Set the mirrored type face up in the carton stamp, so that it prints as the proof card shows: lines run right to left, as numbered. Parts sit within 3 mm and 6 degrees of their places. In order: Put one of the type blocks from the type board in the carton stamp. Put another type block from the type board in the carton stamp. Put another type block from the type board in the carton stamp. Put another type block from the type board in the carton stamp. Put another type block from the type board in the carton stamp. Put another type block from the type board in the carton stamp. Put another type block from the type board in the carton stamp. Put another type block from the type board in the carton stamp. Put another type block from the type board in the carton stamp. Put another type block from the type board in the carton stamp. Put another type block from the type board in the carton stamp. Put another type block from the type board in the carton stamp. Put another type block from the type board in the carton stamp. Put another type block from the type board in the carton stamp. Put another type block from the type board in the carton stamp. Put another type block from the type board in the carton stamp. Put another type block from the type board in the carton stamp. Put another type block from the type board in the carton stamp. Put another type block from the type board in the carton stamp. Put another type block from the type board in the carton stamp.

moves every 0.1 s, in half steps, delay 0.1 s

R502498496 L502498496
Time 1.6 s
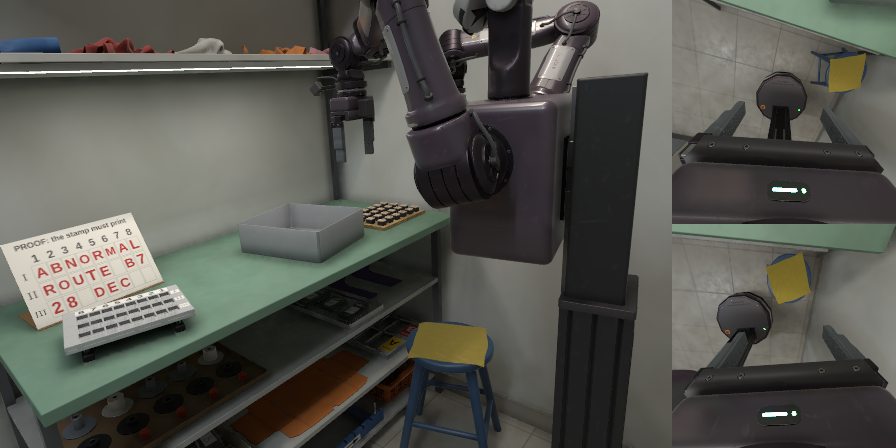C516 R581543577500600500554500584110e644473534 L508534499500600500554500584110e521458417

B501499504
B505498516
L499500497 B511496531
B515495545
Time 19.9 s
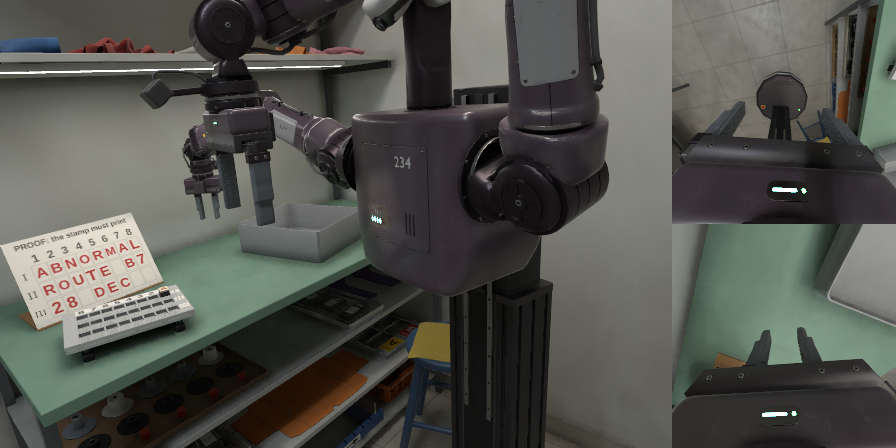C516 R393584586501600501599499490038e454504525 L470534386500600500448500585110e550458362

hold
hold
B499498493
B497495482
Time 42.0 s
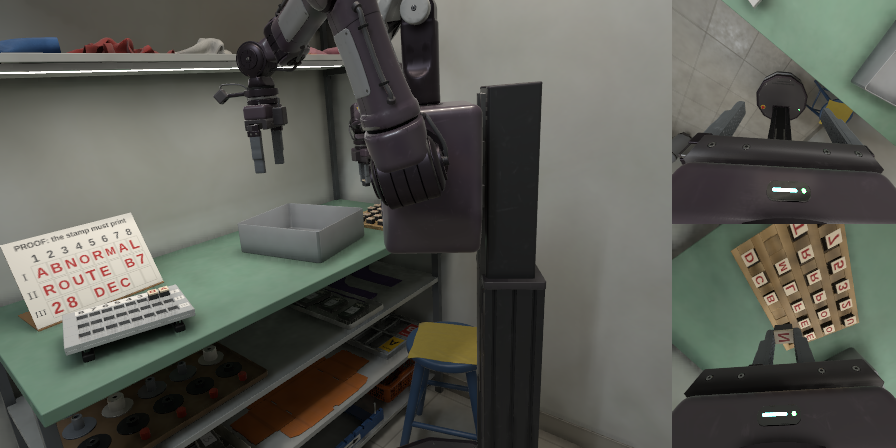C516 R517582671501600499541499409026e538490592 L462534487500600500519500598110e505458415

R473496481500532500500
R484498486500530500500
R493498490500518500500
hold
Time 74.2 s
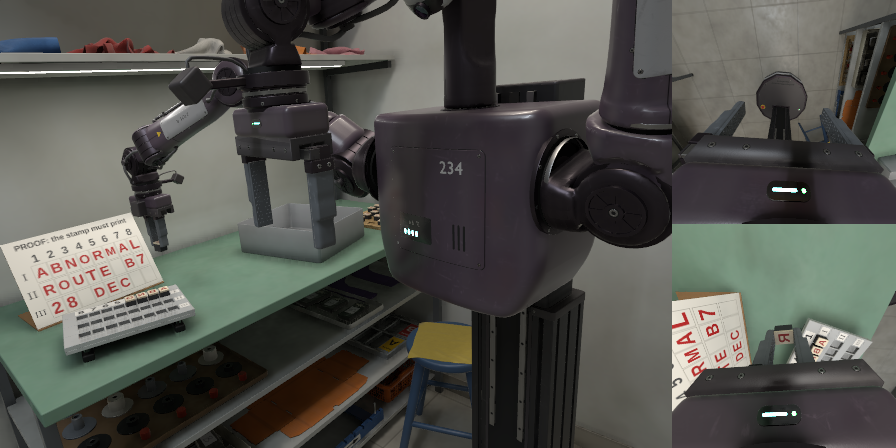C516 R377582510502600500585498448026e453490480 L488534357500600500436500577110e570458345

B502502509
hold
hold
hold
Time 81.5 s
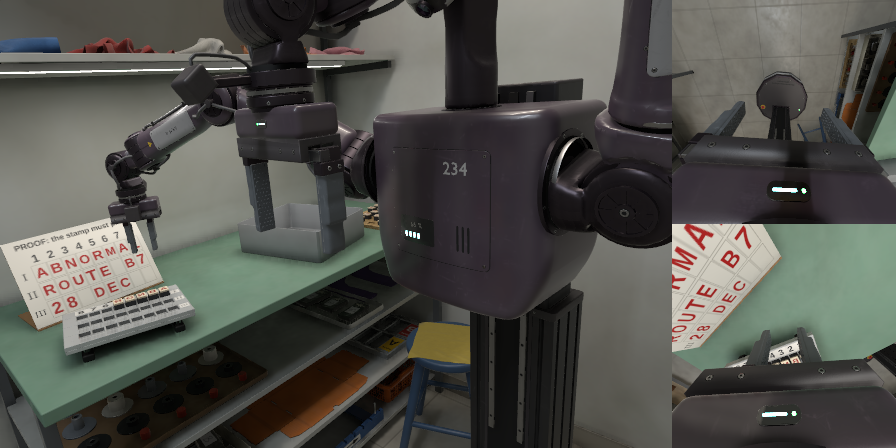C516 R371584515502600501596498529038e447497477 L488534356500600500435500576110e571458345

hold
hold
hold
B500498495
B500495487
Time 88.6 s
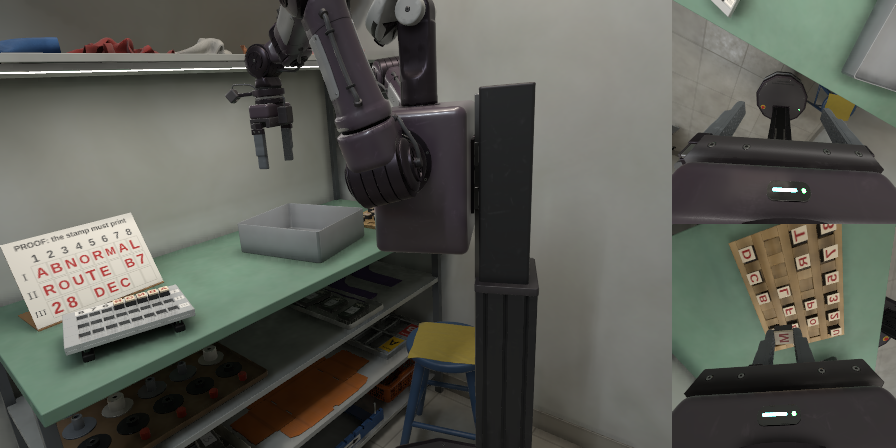C516 R520582666502600499554498416026e538486587 L464534499500600500534500594110e495458422

R457496465500532500500
R463496470500530500500
R474498479499530502500
R484498486499530502500
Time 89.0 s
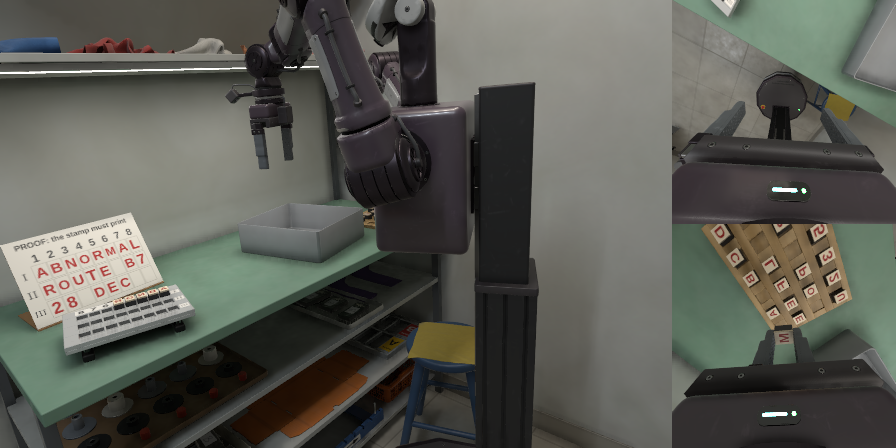C516 R511582659502600498533498406026e536484584 L464534499500600500534500594110e495458422

R493498492500518500500
R500498496
hold
R502496496500500500500
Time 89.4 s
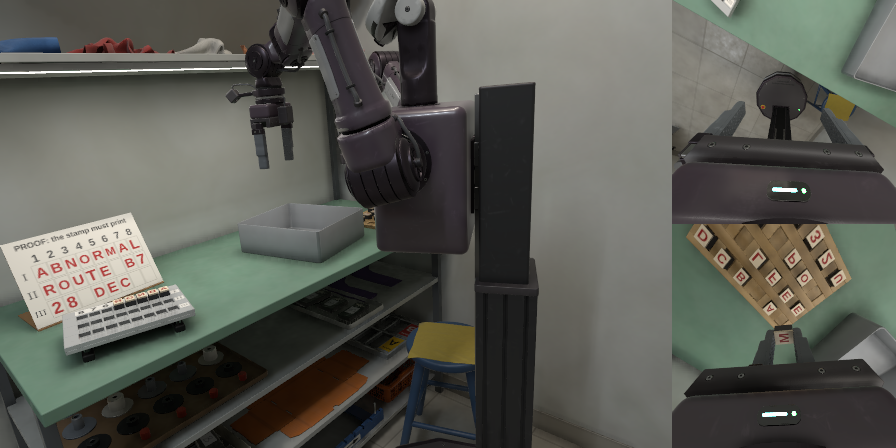C516 R509582658501600498522497402026e536483584 L464534499500600500534500594110e495458422

hold
B501502505
B502506515
R500498496 B504511526
B506515536
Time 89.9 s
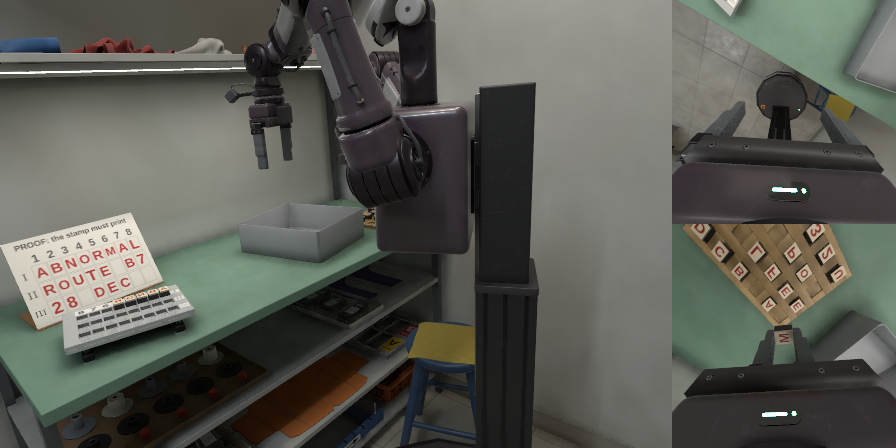C516 R503582656501600497525497403026e530483581 L462534496500600499531501595110e495458417

B507519545
B508523553
B509526560
B510528566
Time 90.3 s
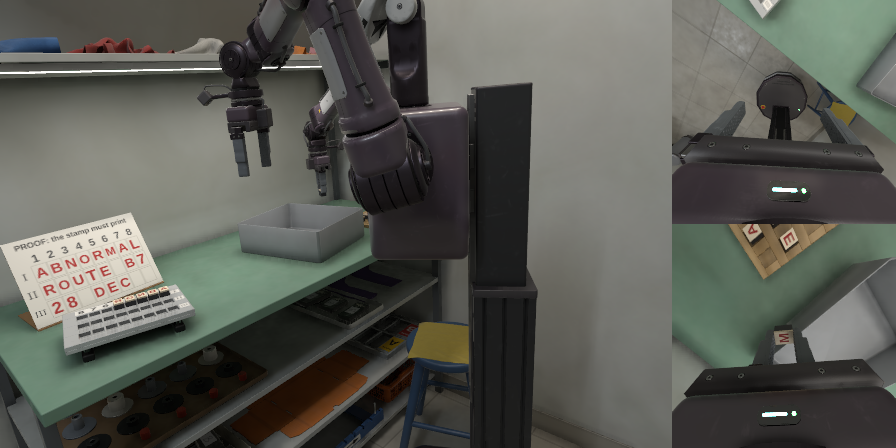C516 R469582638502600498539497408026e506483568 L453534474500600500516500599110e498458400

B510530571
B510532574
B510533577
B511533578
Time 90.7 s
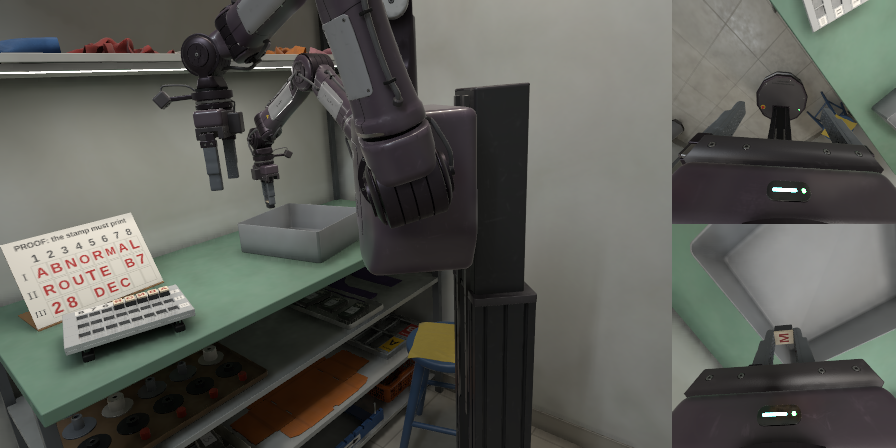C516 R425582604502600498558497419026e476483542 L446534440500600500494500600110e507458377

B511532576
B510531574
B509529570
B509527565
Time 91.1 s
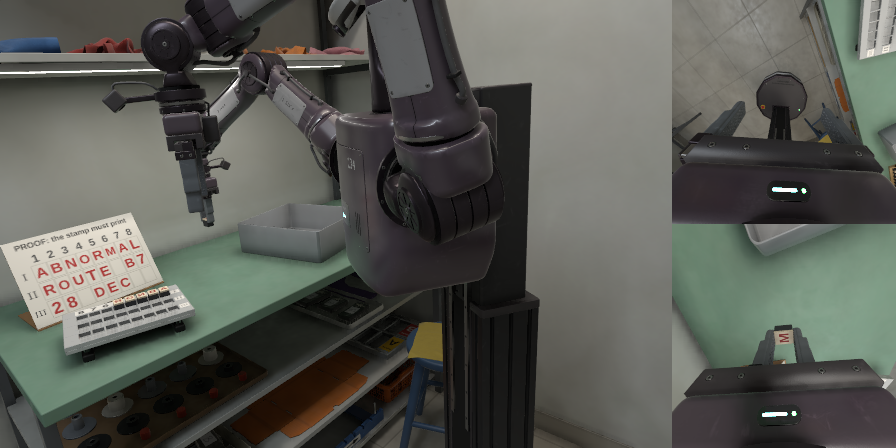C516 R388582558503600499576497435026e453483511 L447534403500600500470500596110e521458358

B509525558
B508522550
B506518542
B505513533
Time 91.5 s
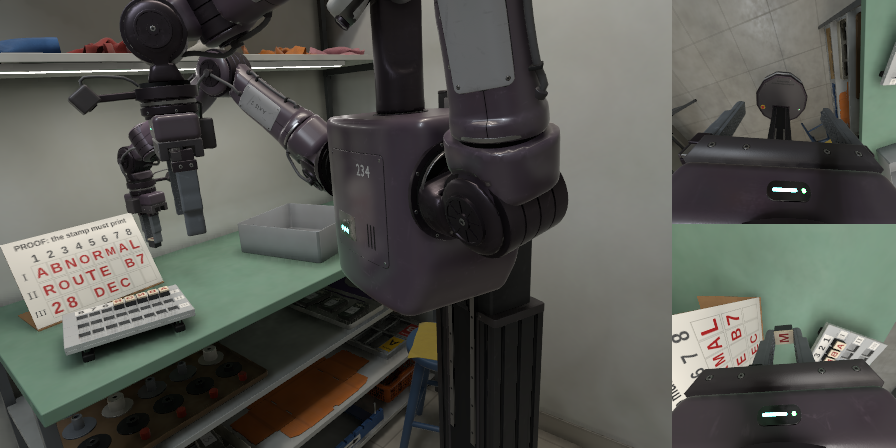C516 R369582519503600500586497449026e441484486 L454534376500600500454500589110e533458346

B504509523
B502505512
hold
hold
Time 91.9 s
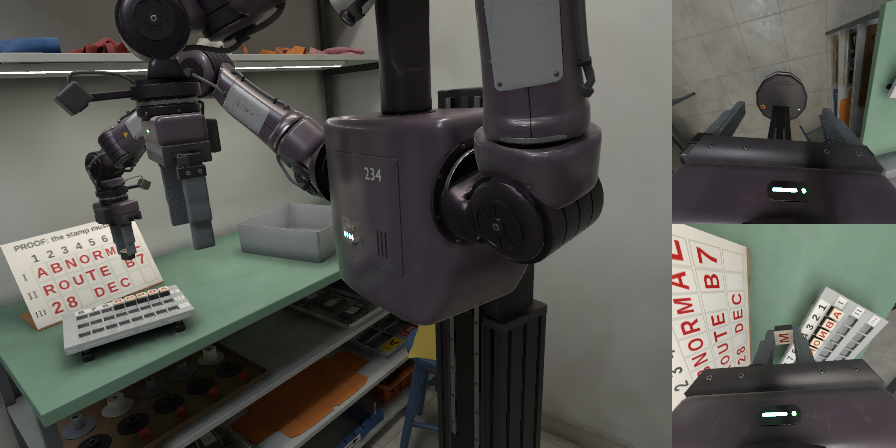C516 R364582505503600500589497454026e438484479 L457534368500600500449500586110e537458343

R502498486500506500500 B500500500
R502496468500514500500
R500496447502524501500
R498498433502530501500e500500500
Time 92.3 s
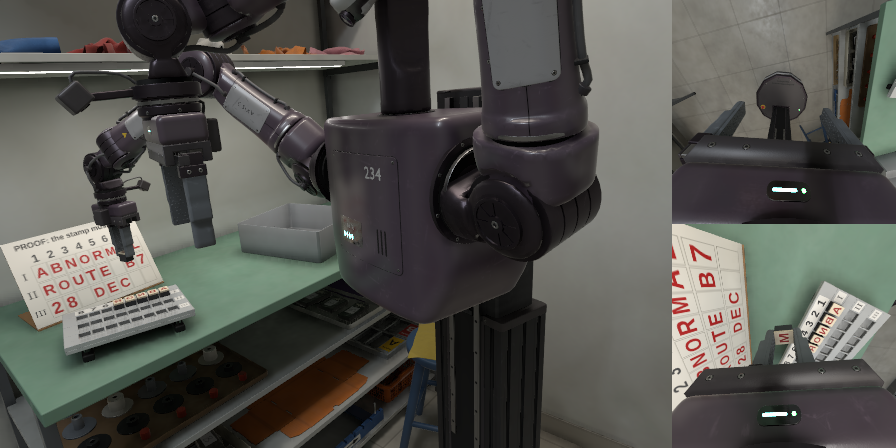C516 R364582501503600499585497447026e439482477 L457534368500600500449500586110e537458343

R497504426500534500500e496508509
R498510428498536499500e492514507
R499522431500534500500e486522507
R500532434500532500500e481530509
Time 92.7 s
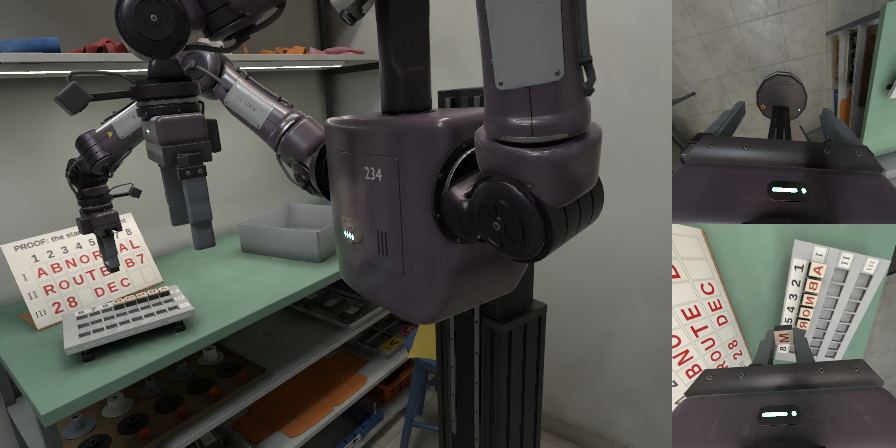C516 R363584485503600499568497427026e438485479 L457534368500600500449500586110e537458343

R499540449500524500500e476534509
R499544469499514502500
R502536486499508502500
R505522494
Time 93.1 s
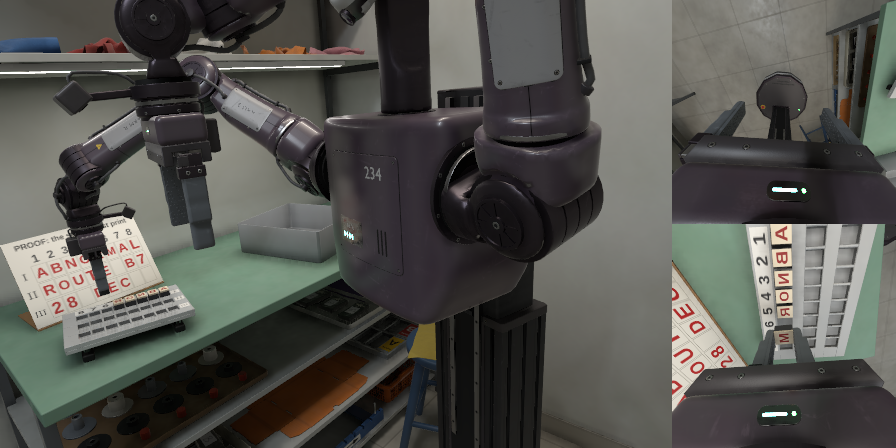C516 R362594475502600499556498417026e434490481 L457534368500600500449500586110e537458343

R503508497
R503500499
hold
hold
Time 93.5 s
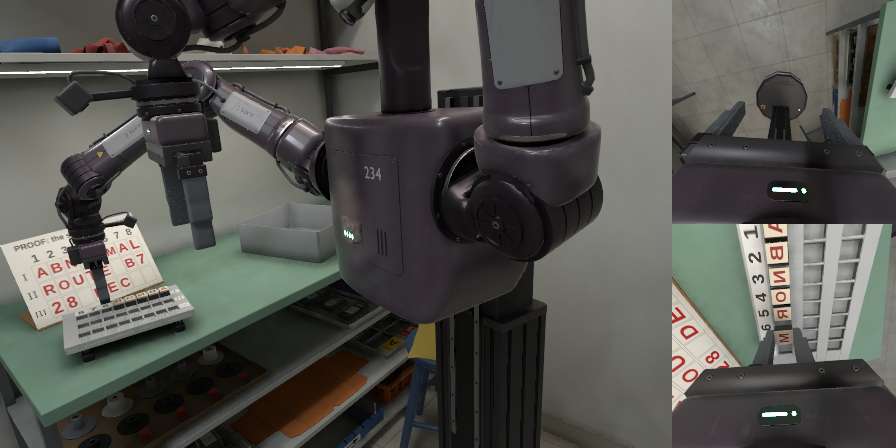C516 R362596475502600498555498417026e434491481 L457534368500600500449500586110e537458342

R503512499
R503524499
R503526499
R503522499
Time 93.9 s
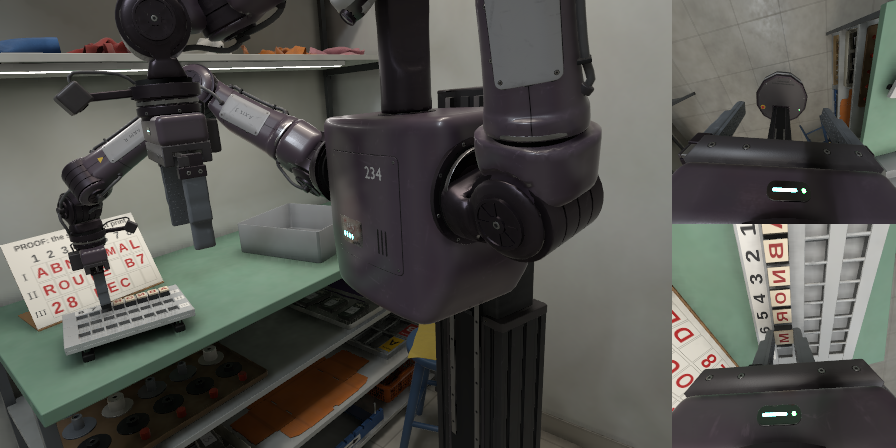C516 R362601475502600498555498417026e432493481 L457534368500600500449500586110e537458343

R503518499
R504512500500500500512
R503504499
hold
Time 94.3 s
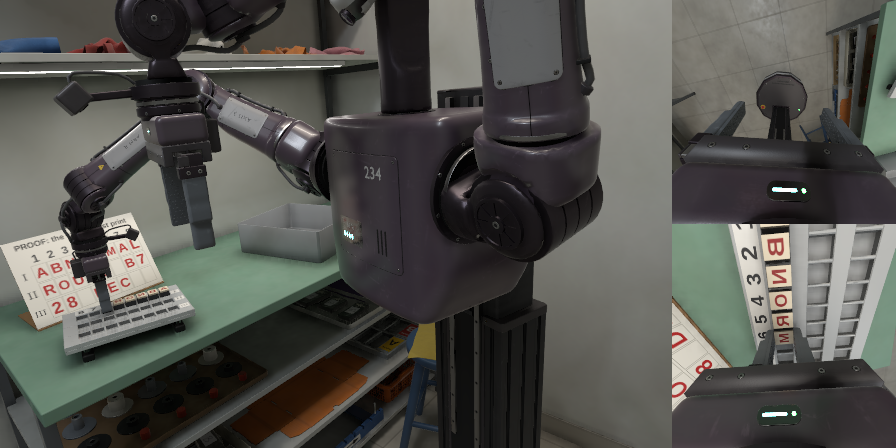C516 R362604475502600498555498417026e431495481 L457534368500600500449500586110e537458342

hold
hold
hold
R504498500
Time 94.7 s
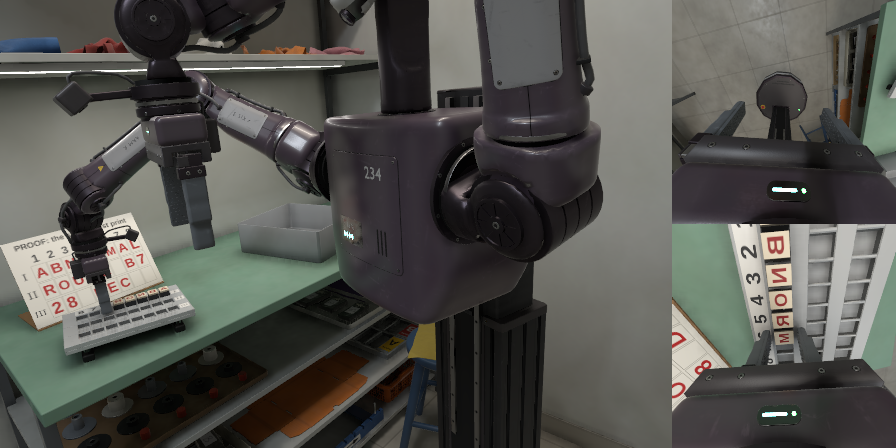C516 R362604475502600498555497417038e431495481 L457534368500600500449500586110e537458343

hold
hold
hold
R503474499
R505448504
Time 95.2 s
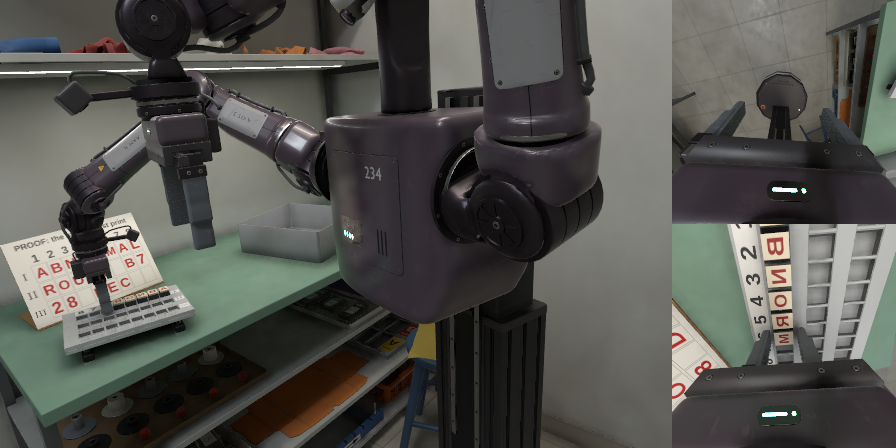C516 R362604475502600498555497417038e432494481 L457534368500600500449500586110e537458343

R509428524
R516424547
R520438571
R525458590500498500500
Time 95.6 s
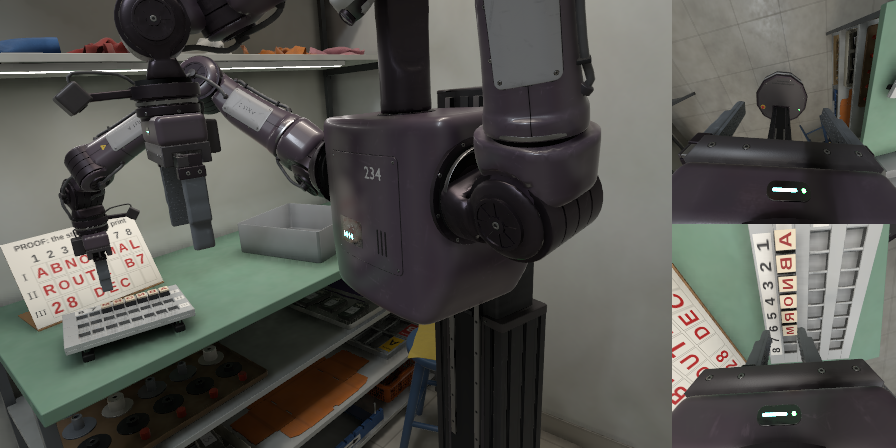C516 R364589482502600498555498417038e438486484 L457534368500600500449500586110e537458342

R526474598500488500500
R528486598501476498500
R527492600503470499500
R527496600502468501500
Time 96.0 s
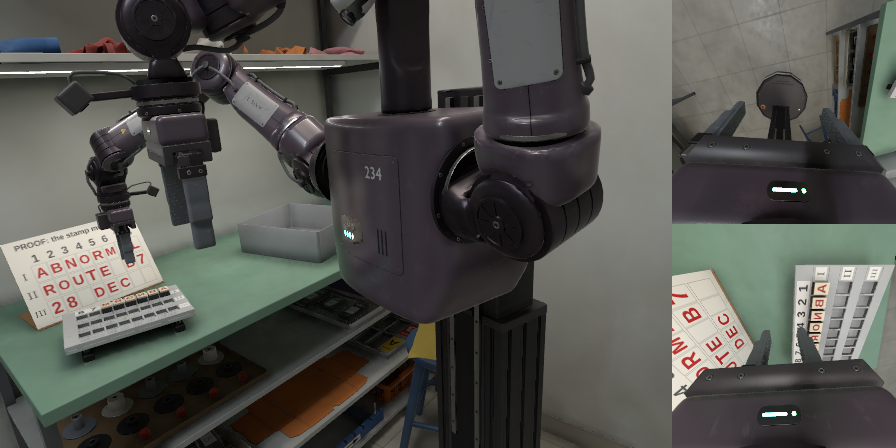C516 R369584504503600499565497424038e443485490 L457534368500600500449500586110e537458343

R527496600500468500500
R528498601500470500500
R528498601500470500500
R527498600500470500500
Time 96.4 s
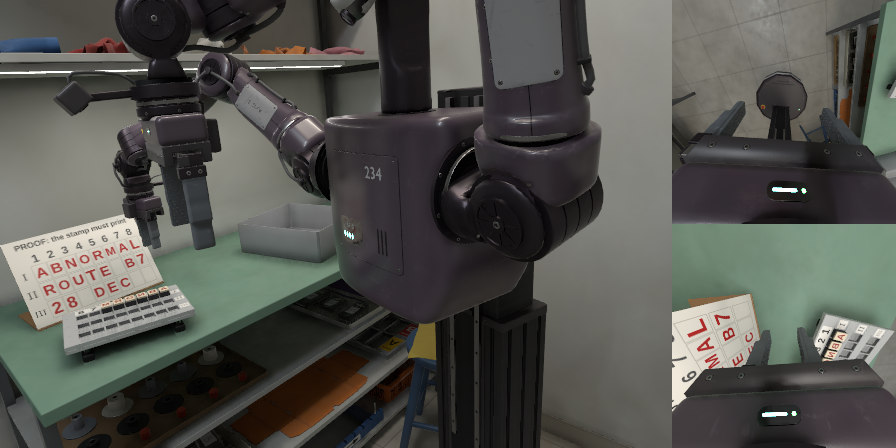C516 R374584527503600499581497442038e444487494 L457534368500600500449500586110e537458342

R527498600502470501500
R528498598502470501500
R528498597500470500500
R526498591500470500500
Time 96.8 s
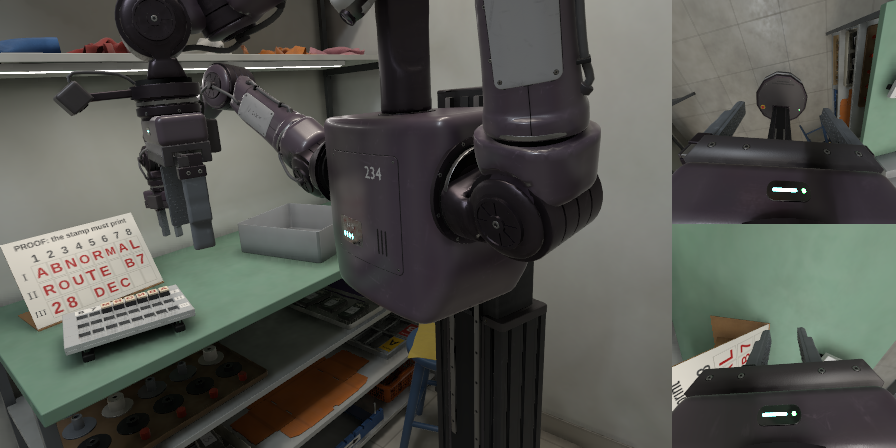C516 R380584550503600500593497463038e444493500 L457534368500600500449500586110e537458342

R520498571502470501500
R514498546502472501500
R508496521502484501500
R505496504500494500500
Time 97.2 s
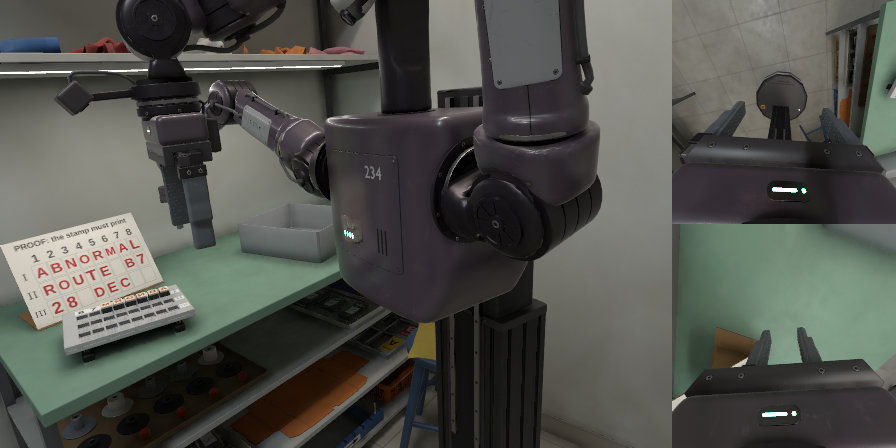C516 R383584564503600501599497484038e444499504 L457534368500600500449500586110e537458342

hold
hold
hold
B497497493
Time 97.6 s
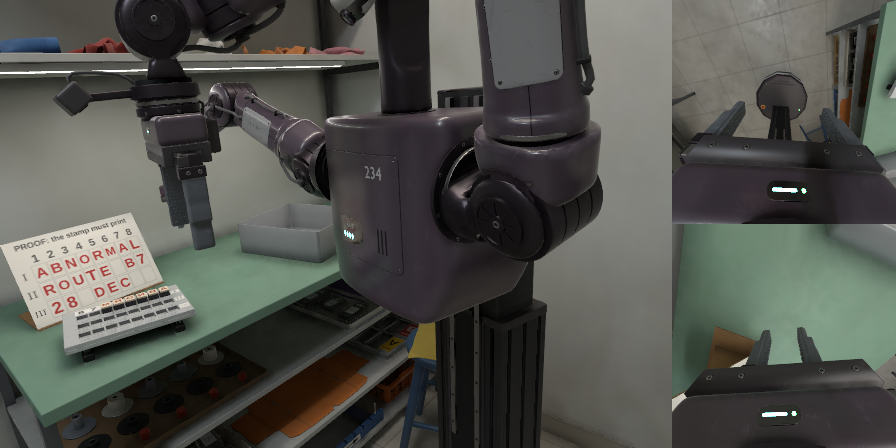C516 R383584564503600500599497485038e444499504 L457534368500600500449500586110e537458342

B492492480
B486486466
B480481455
B476476445
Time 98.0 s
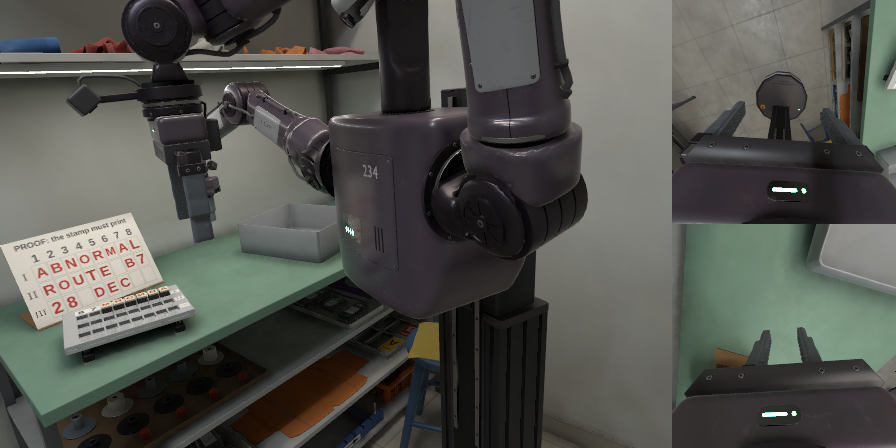C516 R400584586503600501597497476038e455500521 L455534383500600500458500591110e532458351

B472473436
B470472431
B469472429
B469472429
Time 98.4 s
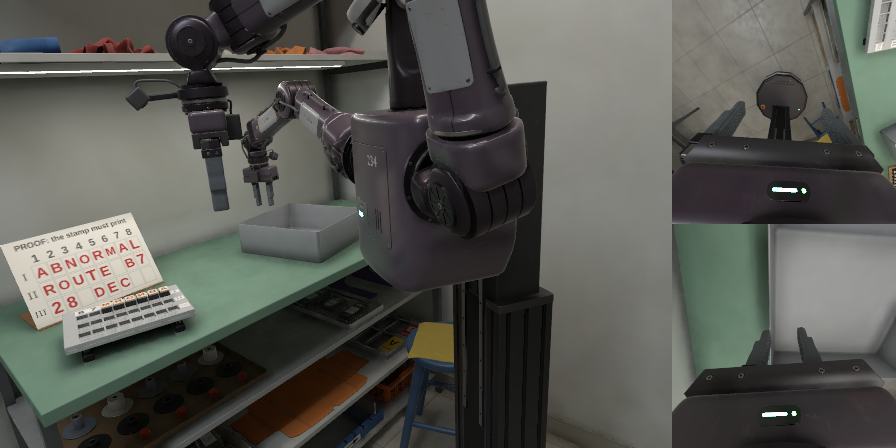C516 R444584628503600499590497456038e484499553 L455534419500600500477500597110e524458370

B470473432
B473475437
B477478445
B481482456
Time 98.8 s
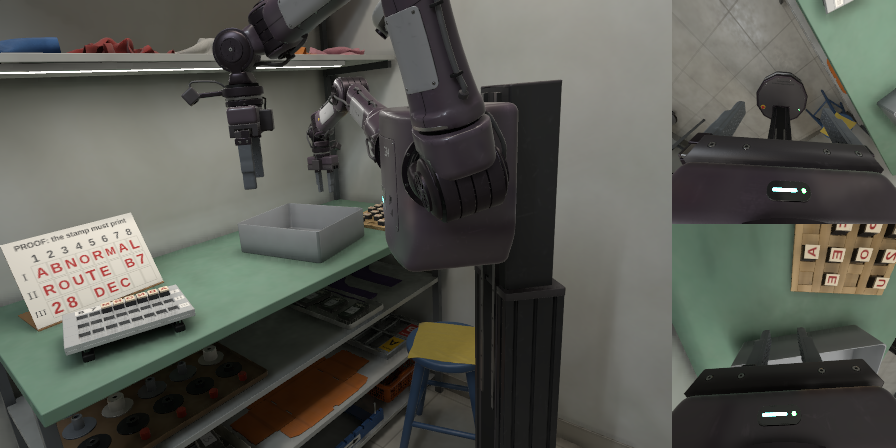C516 R493584659502600499579497439038e517499576 L463534451500600500497500600110e520458389

R499496493 B487487468
B493492481
hold
hold
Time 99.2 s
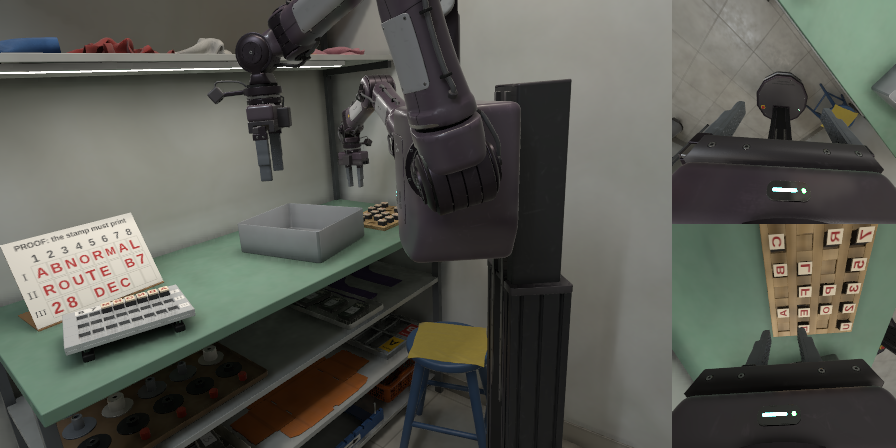C516 R510584666502600499575497434038e529499582 L467534461500600500504500600110e519458396

hold
hold
hold
hold
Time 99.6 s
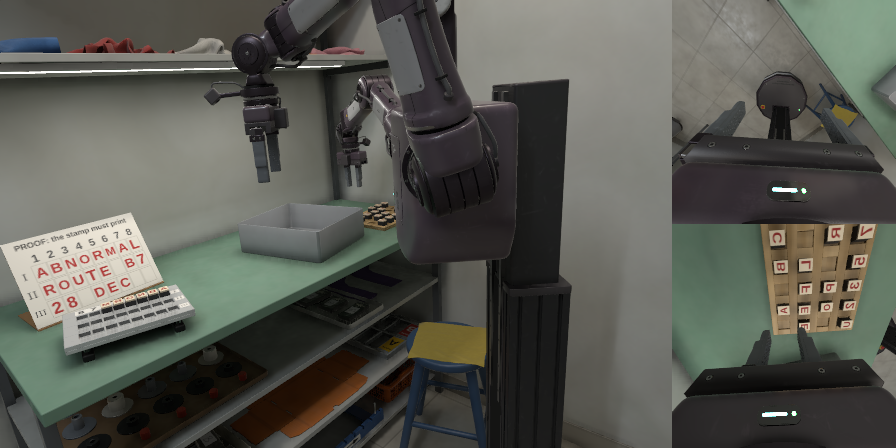C516 R509584666503600499575497434038e528499582 L466534460500600500504500600110e519458396

hold
hold
R504520495
R508548497
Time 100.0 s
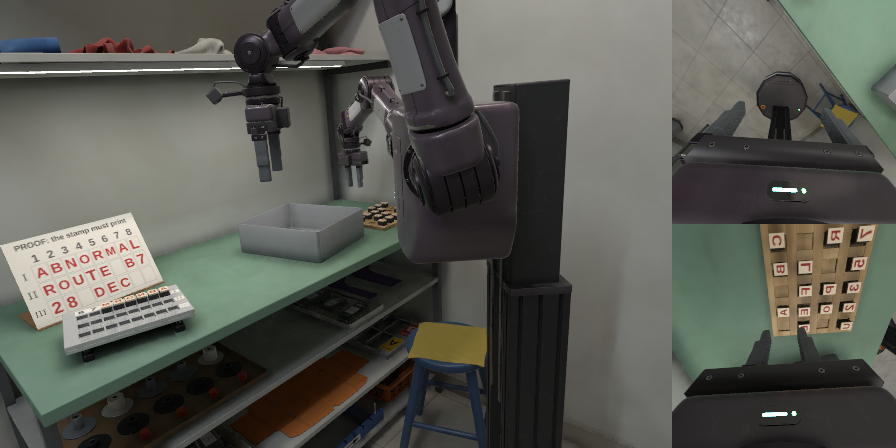C516 R510586666503600499575497434038e528500583 L466534460500600500504500600110e519458396

R510576498
R507590499
R503584497
R502566496
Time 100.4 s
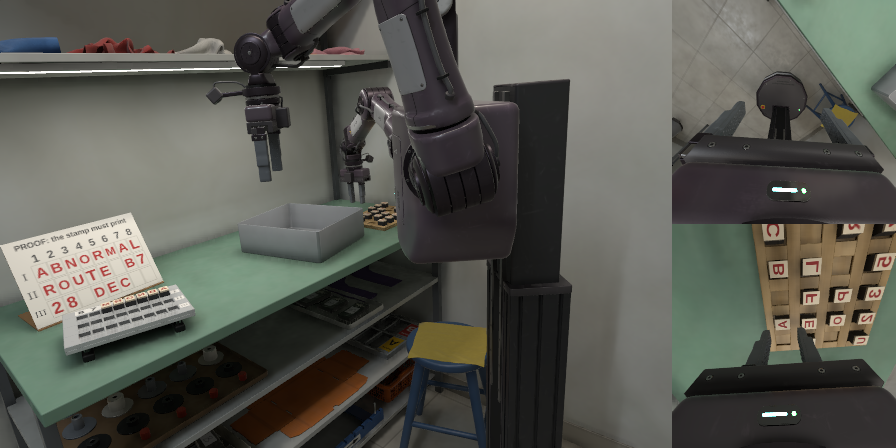C516 R511604666503600498575497434038e528510586 L466534461500600500504500600110e519458396

R502542496
R502524496
R502510496 L503498497
hold
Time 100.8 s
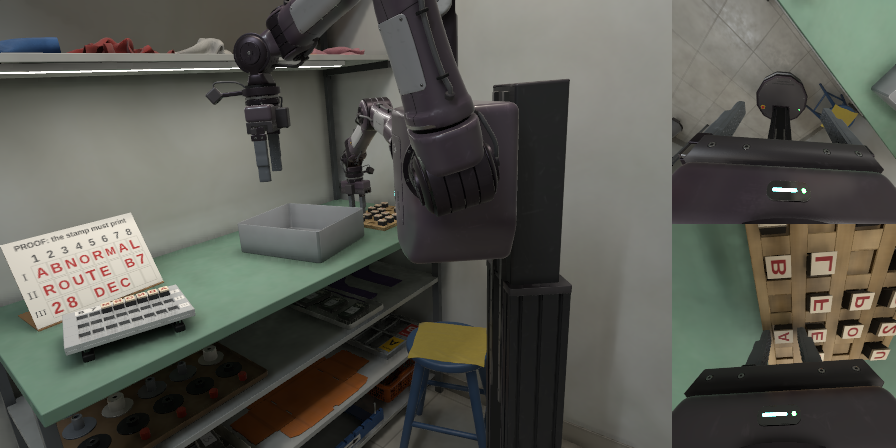C516 R511612666503600499575497434038e527515588 L466534461500600500504500600110e519458396

hold
R503496497500500500482
hold
hold
hold
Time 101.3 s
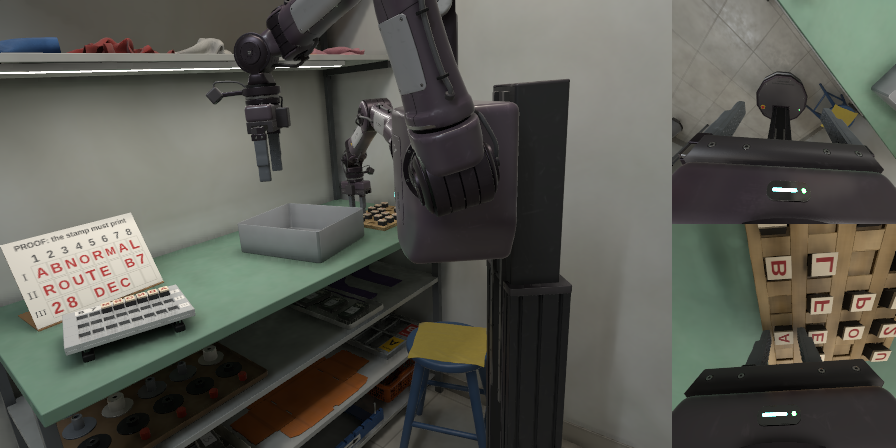C516 R511612666503600499575497434031e528515588 L466534461500600500504500600110e519458396

R502498495
hold
R502494495500500500493
R502482495500500500504
R502466495
